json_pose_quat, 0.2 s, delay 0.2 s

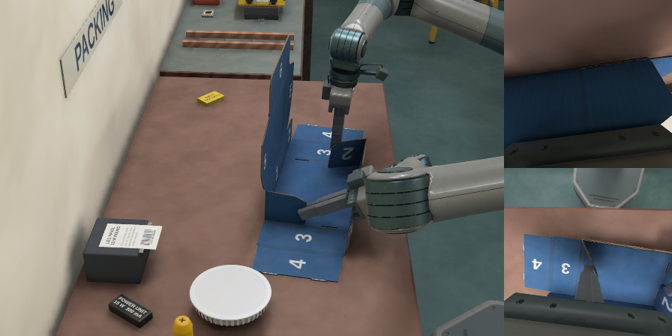R 574 -68 72, 5 -1 -100, 0 100 -1, 0. L 611 177 38, 87 0 -49, -1 100 0, 2. Base. Camera 443 1557 1041, 17 -82 -54, -98 -20 0
{"right": {"position": [0.574, -0.068, 0.072], "rotation": [0.024, -0.001, 1.000, -0.003], "gripper": 0.000}, "left": {"position": [0.611, 0.177, 0.038], "rotation": [0.506, -0.004, 0.863, 0.000], "gripper": 0.002}, "base": [0.000, 0.000, 0.000]}

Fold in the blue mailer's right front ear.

{"right": {"position": [0.539, -0.027, 0.069], "rotation": [0.026, -0.001, 1.000, -0.001]}, "left": {"position": [0.614, 0.179, 0.021], "rotation": [0.513, -0.001, 0.858, 0.001], "gripper": 0.000}}
